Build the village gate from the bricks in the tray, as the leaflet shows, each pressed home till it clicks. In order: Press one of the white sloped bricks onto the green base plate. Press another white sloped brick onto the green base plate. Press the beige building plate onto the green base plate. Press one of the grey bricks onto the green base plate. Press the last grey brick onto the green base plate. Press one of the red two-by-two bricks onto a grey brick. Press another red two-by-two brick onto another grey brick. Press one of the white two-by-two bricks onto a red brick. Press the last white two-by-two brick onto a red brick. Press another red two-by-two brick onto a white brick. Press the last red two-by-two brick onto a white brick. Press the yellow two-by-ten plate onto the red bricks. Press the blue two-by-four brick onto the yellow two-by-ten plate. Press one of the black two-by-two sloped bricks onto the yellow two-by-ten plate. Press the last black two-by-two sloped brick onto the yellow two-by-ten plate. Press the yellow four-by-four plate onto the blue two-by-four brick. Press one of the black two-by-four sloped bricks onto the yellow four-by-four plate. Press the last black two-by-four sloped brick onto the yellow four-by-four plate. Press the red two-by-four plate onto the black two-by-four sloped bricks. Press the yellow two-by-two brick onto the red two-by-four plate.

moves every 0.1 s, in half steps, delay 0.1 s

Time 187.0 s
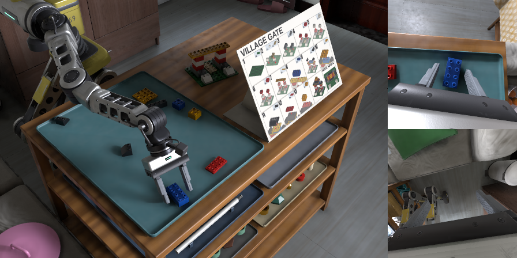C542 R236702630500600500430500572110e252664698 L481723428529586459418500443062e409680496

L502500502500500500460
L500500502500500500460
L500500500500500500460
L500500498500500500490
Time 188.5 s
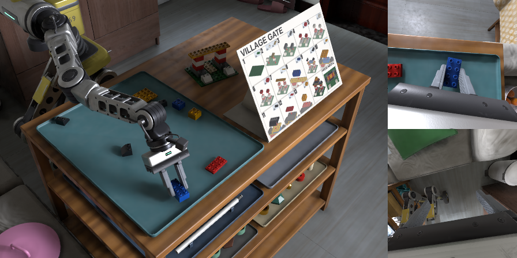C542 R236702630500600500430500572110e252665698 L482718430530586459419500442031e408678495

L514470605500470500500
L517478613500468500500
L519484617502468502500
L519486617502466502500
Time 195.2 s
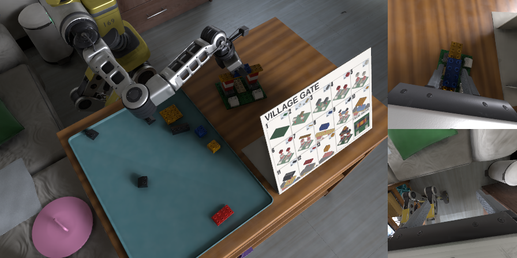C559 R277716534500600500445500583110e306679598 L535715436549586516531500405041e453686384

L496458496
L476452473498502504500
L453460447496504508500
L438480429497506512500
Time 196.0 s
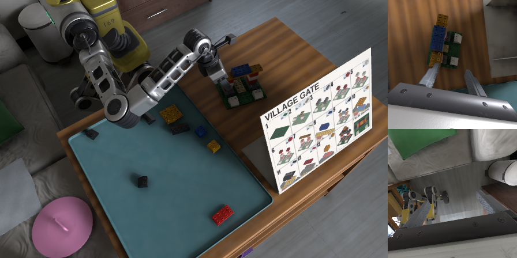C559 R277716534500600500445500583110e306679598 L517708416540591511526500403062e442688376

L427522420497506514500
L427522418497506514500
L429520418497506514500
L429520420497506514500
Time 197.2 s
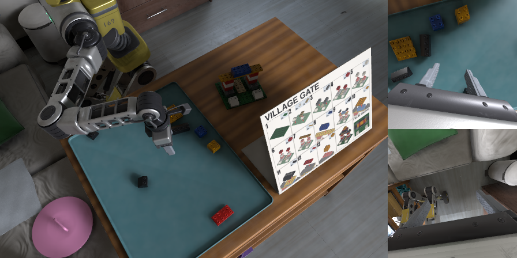C559 R277716534500600500445500583110e306679598 L471720364513599502513500401062e396686369

L429518420497506512500
L434518426499506512500
L440516433499506512500
L453512447499504510500
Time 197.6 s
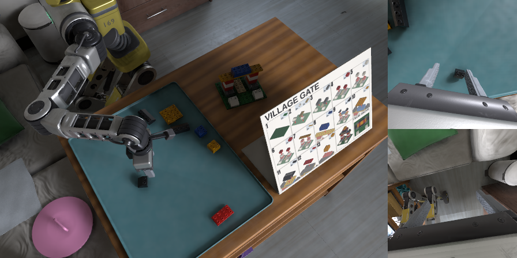C559 R277716534500600500445500583110e306679598 L456724348504600501508500400062e388683371

L466510462498504506500
L481506481
hold
hold
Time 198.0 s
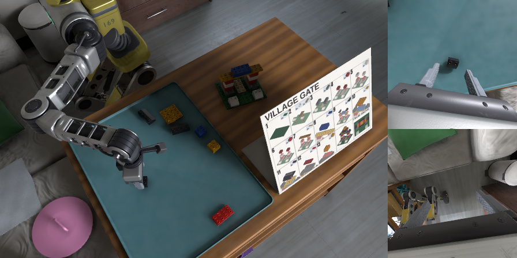C559 R277716534500600500445500583110e306679598 L450726341501600500506500400062e385682371

hold
L502524498
L502548498500500502500
L502552498
L500542500
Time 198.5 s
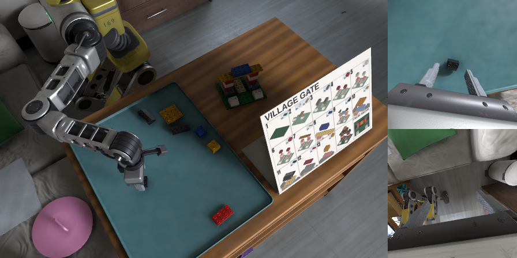C559 R277716534500600500445500583110e306679598 L450731341500600500506500400062e385684371

L500528500
L500518500
L500510500
L500506500
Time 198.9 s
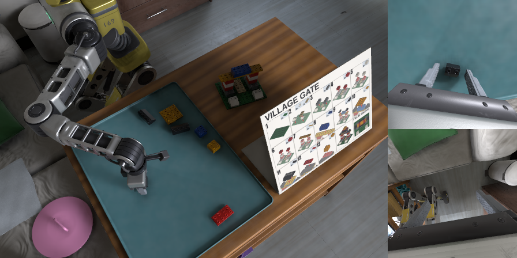C559 R277716534500600500445500583110e306679598 L451737341500600500506500400062e385686371

hold
hold
L500500500500500500460
L500500500500500500460
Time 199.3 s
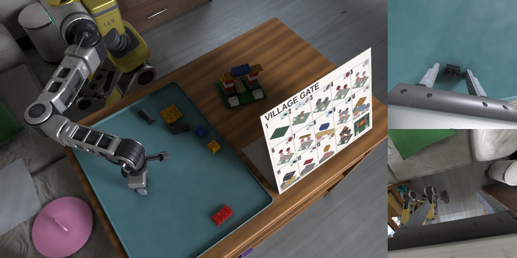C559 R277716534500600500445500583110e306679598 L450738341500600500506500400062e385687371

L500500500500500500460
L500500500500500500490
L500500500500500500490
L500500500500500500490
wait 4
L502478502
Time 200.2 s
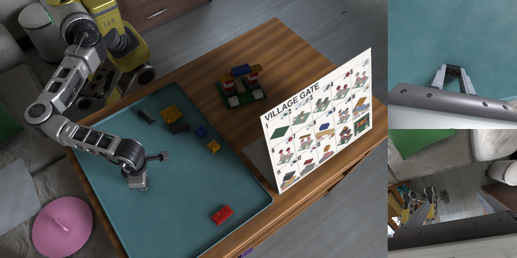C559 R277716534500600500445500583110e306679598 L450738341500600500506500400031e385687371

L507456510500498500500
L524448535500496500500
L545454558500494500500e522488495
L558466575500494500500e534488492
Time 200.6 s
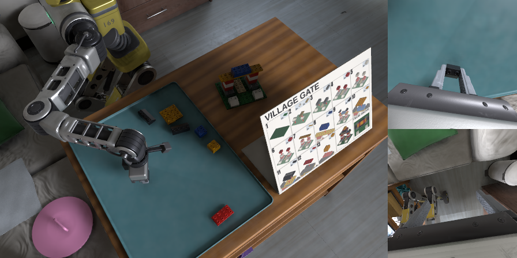C559 R277716534500600500445500583110e306679598 L454730346500600500508500400031e386684371

L563474581502494500500e538470494
L563478585502494500500e548470493
L563480585502492500500e554484493
L563482583500492500500
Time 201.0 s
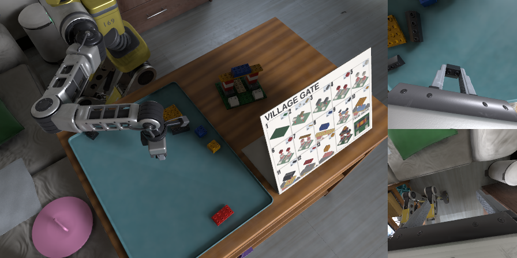C559 R277716534500600500445500583110e306679598 L467724363500600500513500401031e395679369

L563482583500494500500
L565480585500494500500
L565480585502494500500
L563480583502492500500
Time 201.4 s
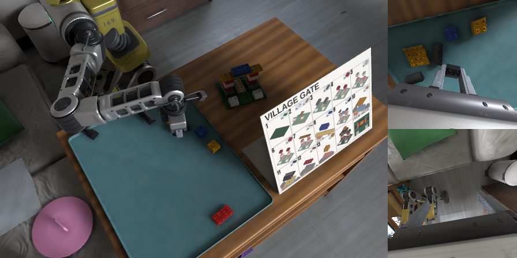C559 R277716534500600500445500583110e306679598 L481720381499600500518500402031e409677369

L563480583500492498500e585518511
L565482583500494498500e593524519
L565480583500494500500
L563480585500494500500
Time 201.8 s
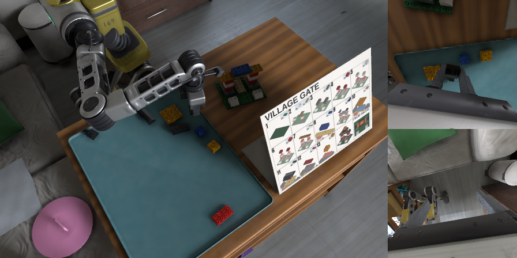C559 R277716534500600500445500583110e306679598 L494716398500600500522500403031e427680371

L563482585500494500500
L561482581500494500500
L558484575500494500500
Re502500500 L552484565500494498500e569510552
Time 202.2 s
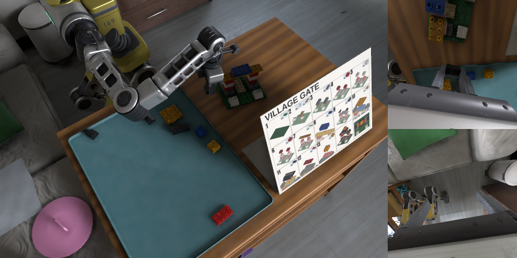C559 R277716534500600500445500583110e306679598 L507712416499600500527500404031e448685380

Re502500500 L543486556500494498500e551494545
L537486548e540486542
L532490542500496500500e532488536
L526492537
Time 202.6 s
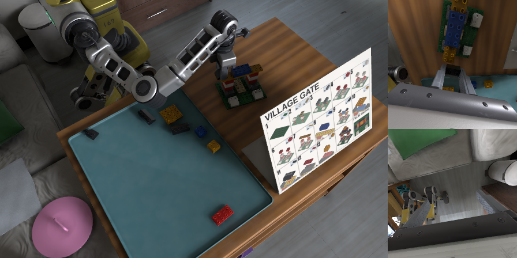C559 R277716534500600500445500583110e306679598 L516709427500600500530500405031e461685391

L517496521
L506500508
hold
hold
L500510500500500498500
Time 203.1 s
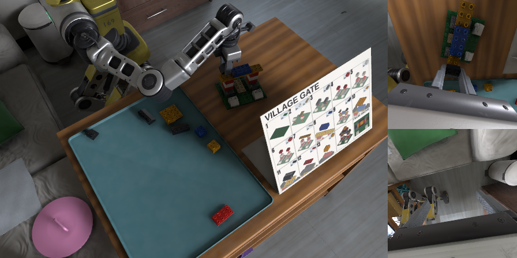C559 R277716534500600500445500583110e306679598 L519708431500600500531500405031e465683396

L500520500
L500528500
L500528500
L500524500
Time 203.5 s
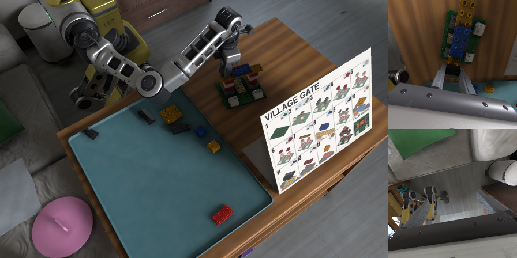C559 R277716534500600500445500583110e306679598 L519711431500600500531500405031e464684394

L500516500
L500508500
hold
hold
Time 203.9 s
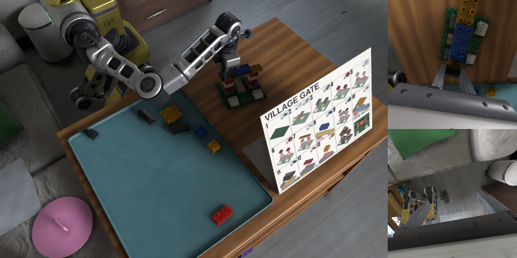C559 R277716534500600500445500583110e306679598 L520715431501600500531500405031e463685393

hold
L502502500
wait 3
L500502500
L500504500
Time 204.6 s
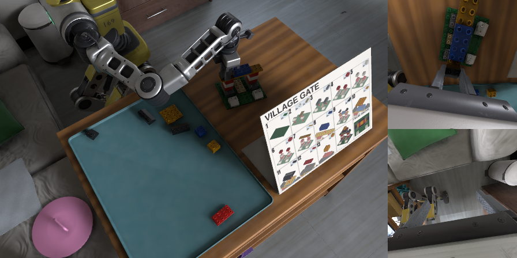C559 R277716534500600500445500583110e306679598 L520716431501600500531500405031e463685393

L500508500
L500510500
L500518500
L500526500
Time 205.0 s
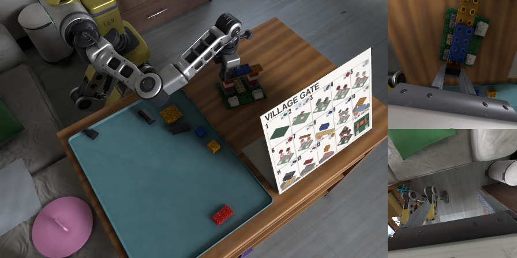C559 R277716534500600500445500583110e306679598 L520716431501600500531500405031e463685393

hold
hold
hold
L500522500
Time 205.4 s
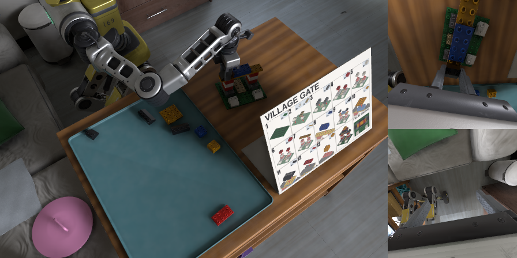C559 R277717534500600500445500583110e306679598 L520716431501600500531500405031e463685393

L500520500
L500518500
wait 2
L500508500
L500496500500500500500
L500484500
L500470500
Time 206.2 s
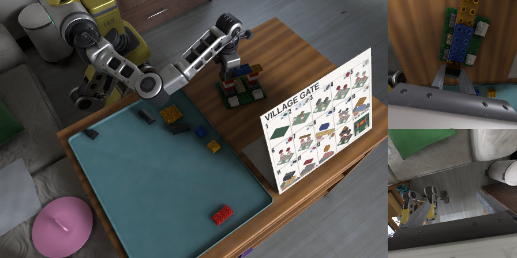C559 R277716534500600500445500583110e306680598 L520716431500600500531500405031e463685393

L500468500
L500472500
L500478500
L500486500
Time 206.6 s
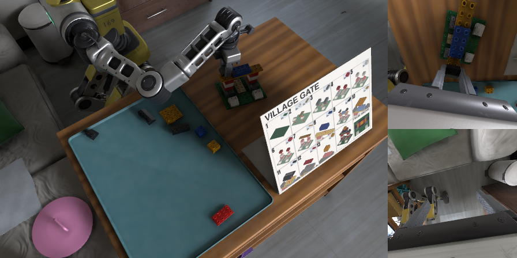C559 R277716534500600500445500583110e306680598 L520710431501600500531500405031e464684395

L500494500
hold
hold
hold
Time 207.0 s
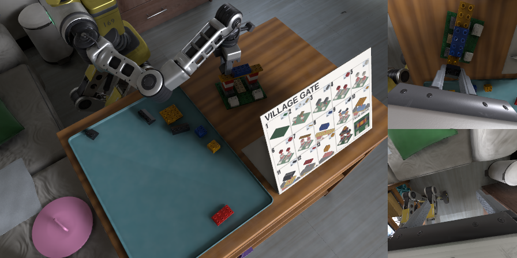C559 R277716534500600500445500583110e306679598 L520708431501600500531500405031e465683395

L500510500502500498500
L498522500
L498528500
L500528500
L502524500
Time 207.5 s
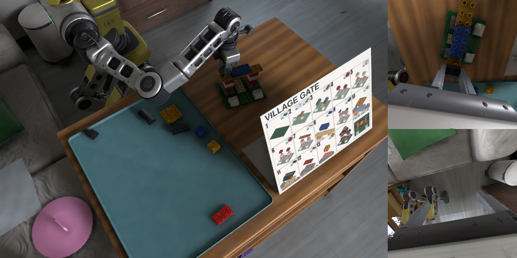C559 R277716534500600500445500583110e306679598 L519711431502600501531500405031e463684394

L500518500
L500508500
hold
hold
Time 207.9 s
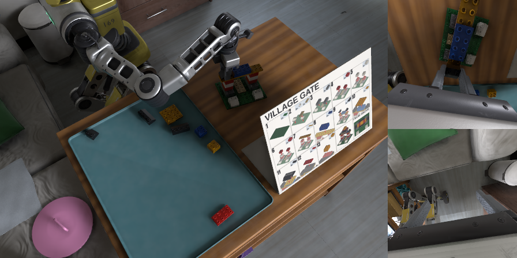C559 R277716534500600500445500583110e306679598 L520715431502600501531500405031e463685393

L500502500
hold
L500502498
hold
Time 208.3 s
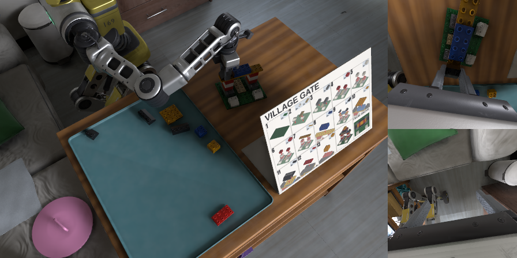C559 R277716534500600500445500583110e306679598 L520715431502600501531500405031e463685393

hold
hold
L502500502
hold
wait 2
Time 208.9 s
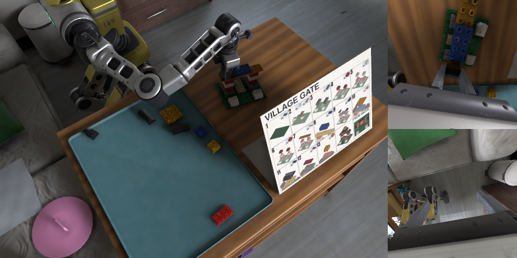C559 R277716534500600500445500583110e306679598 L520716431502600501531500405031e463685393

L498498500
hold
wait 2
L500502500
L500504500
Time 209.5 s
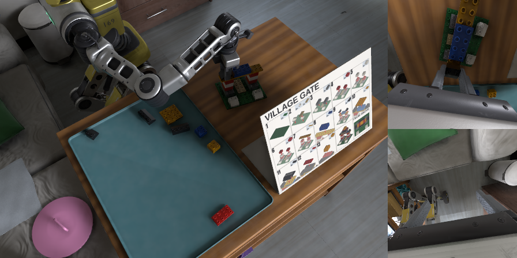C559 R277716534500600500445500583110e306679598 L520715431502600501531500405031e463685393

L500508500
L500510500
L500516500
L500522500
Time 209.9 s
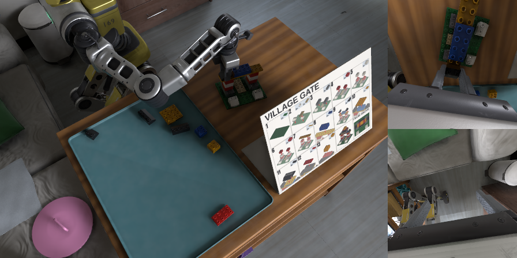C559 R277716534500600500445500583110e306679598 L520716431502600501531500405031e462685393

hold
L500518500
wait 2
L500508500
L500500500500502500500
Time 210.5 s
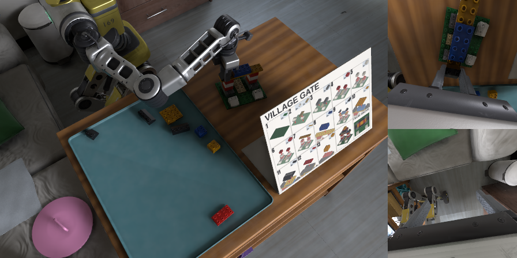C559 R277717534500600500445500583110e306679598 L520717431502600501531500405031e462685392

hold
L500500500500500500510
hold
hold
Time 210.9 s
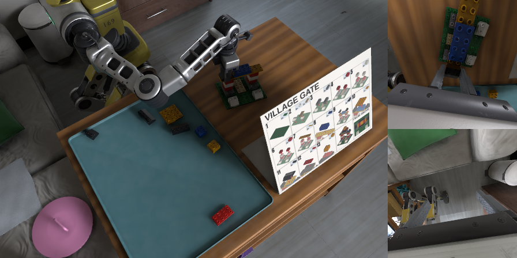C559 R277716534500600500445500583110e306680598 L520717431502600500531500405041e462685392

hold
L500494498
L500476498
L496456496
L473450479502494498500
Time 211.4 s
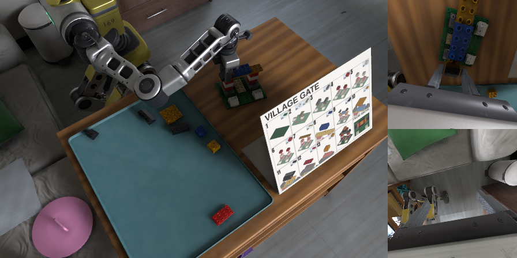C559 R277716534500600500445500583110e306679598 L520715431502600500531500405041e463685393

L448456457502490496500
L429476440502488496500
L422496434502486498521
L418508432502484498500
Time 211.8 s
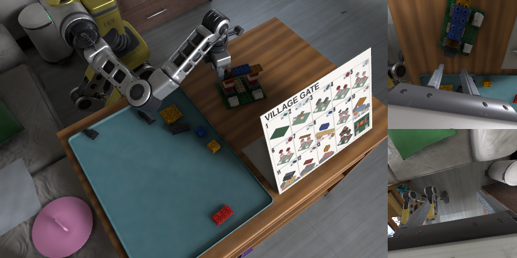C559 R277716534500600500445500583110e306679598 L510706423505600502536500407041e455685386

L416514433502484498500
L414516435502486498500e395508448
Re502494500 L414516437502486498500e381492457
L414514437502486498500e370476465
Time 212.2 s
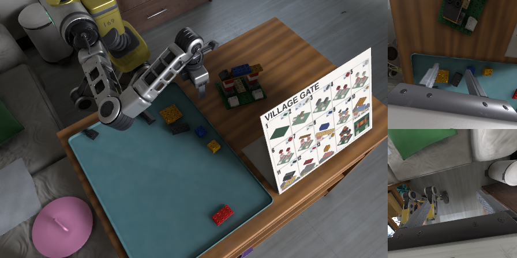C559 R277716534500600500445500583110e306679598 L492709409507600503546500411062e434687373

L412512437502486498500e361466478
L412512439502486498500e361458494
L413514441502486498500e362460508
L411514441502486498500e371484517
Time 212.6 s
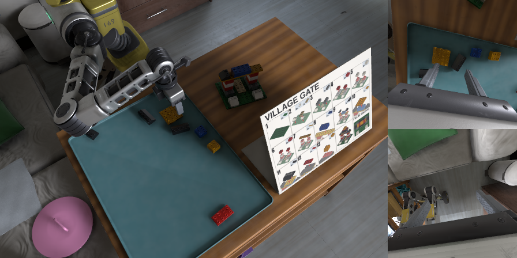C559 R277716534500600500445500583110e306679598 L474712396508599505555500417062e406681368

L411512441502486498500e379492527
L411512441504486498500e390502534
L411514443504486498500e398500542
L409514445502486498500e408508545
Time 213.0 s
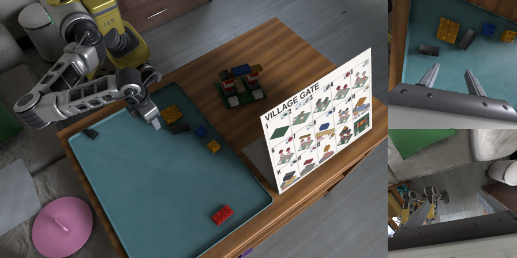C559 R277716534500600500445500583110e306679598 L455714383510599508564500423062e380678374

L405514449502486498500e415516549
L401516457502484498500e421512554
L400516468502484500500e425500560
L397516484502486500500e430504566
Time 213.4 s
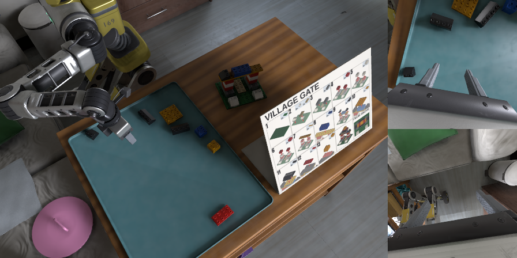C559 R277716534500600500445500583110e306679598 L435718373511599511572500430062e361681384

L396518500502486498500e432500576
L397518518502486498500e435506584
L400518532504486498500e441516587
L408518539504486500500
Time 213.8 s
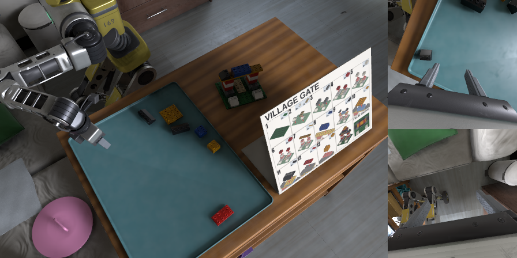C559 R277716534500600500445500583110e306679598 L413721372512598514578500438062e346682401

L418516539502488500500
L438512532502490500500
L455508523502492500500
L477504511
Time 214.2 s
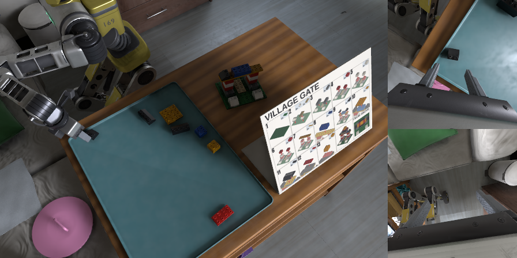C559 R277716534500600500445500583110e306679598 L396725380512598517584500445062e337687418

hold
L500500500
hold
B498500500
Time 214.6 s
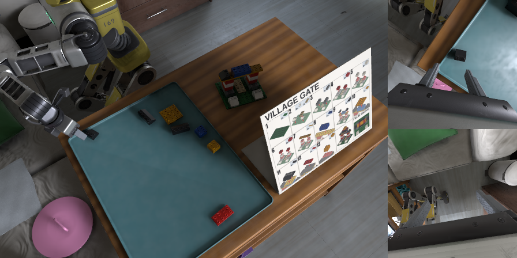C559 R277716534500600500445500583110e306679598 L392725382511598518585500447062e336687421

B490500500
L500500500 B479500500
B472500500
B477500500
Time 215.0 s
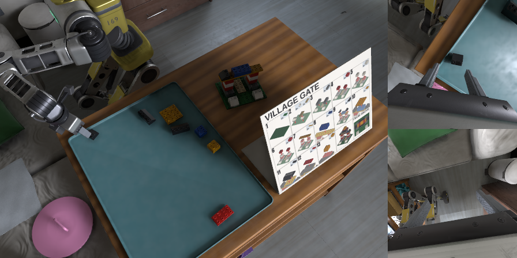C559 R282716537500600500445500583110e310679600 L397725385511598518585500447062e339687423

hold
hold
hold
hold
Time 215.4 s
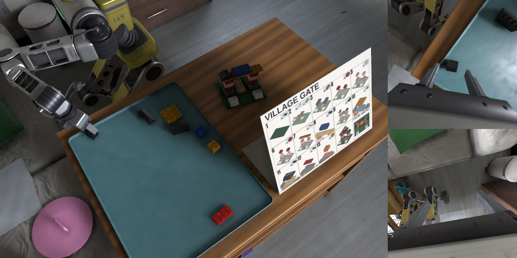C559 R285716540500600500445500583110e315679603 L401725387511598518585500447062e344687426

hold
hold
L502524500500498500500
L504546498
L504544498500498500500
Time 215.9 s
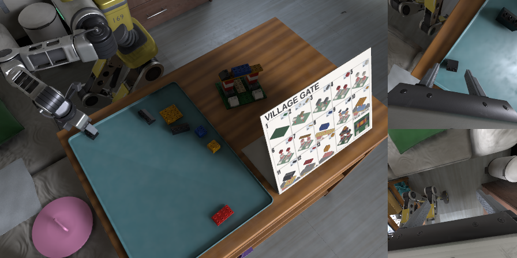C559 R285716540500600500445500583110e315679603 L401727387511598518585500447062e344688426

L500528500
L500518500
L500514500
L500510500
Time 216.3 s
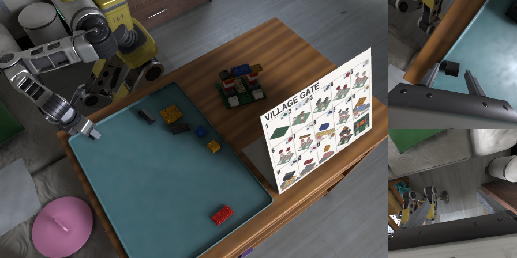C559 R285716540500600500445500583110e315679603 L401734387511598518585500448062e344693426

L500506500
hold
L500502500
L498500500500500500460
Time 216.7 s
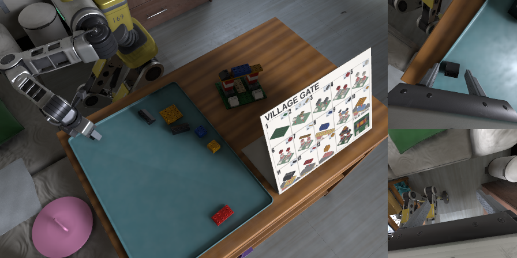C559 R285716540500600500445500583110e315679603 L401736387511598518585500448062e344694427

L498500500500500500460
L500500500500500500460
L500500500500500500490
L500500500500500500490
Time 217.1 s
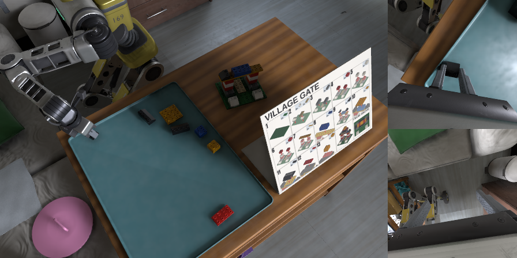C559 R285716540500600500445500583110e315679603 L401736387511598518585500448031e344694427

L500500500500500500490
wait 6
L498500498
hold
hold
hold
L502478500
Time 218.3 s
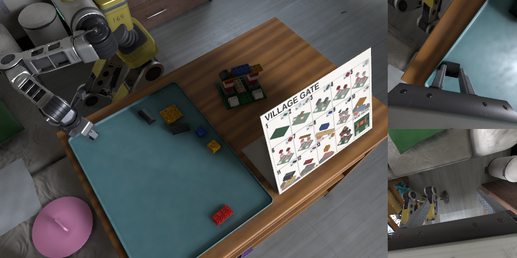C559 R285716540500600500445500583110e315679603 L401736386511598518585500448031e344694427

L510456497500502500500
L539446488500510500500
L569452478500516500500
L591462475500518500500
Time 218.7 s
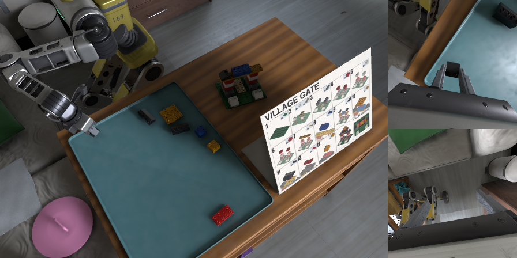C559 R285716540500600500445500583110e315679603 L406727385511598517583500444031e345689423

L599472476500518498500
L603478486500518498500e552466421
L604480496500518498500e556460429
L605480506500518498500e560460435
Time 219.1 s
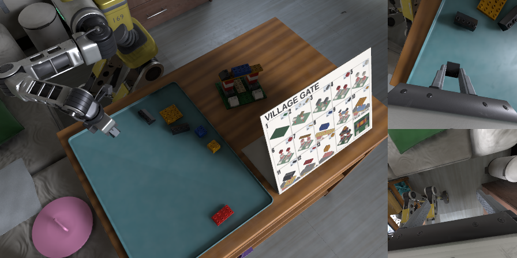C559 R285716540500600500445500583110e315678603 L427721381513598516575500433031e354682405

L605482512500518498500e565466438
L603482518500518500500e569466442
L601484522500520500500
L602484526500520498500
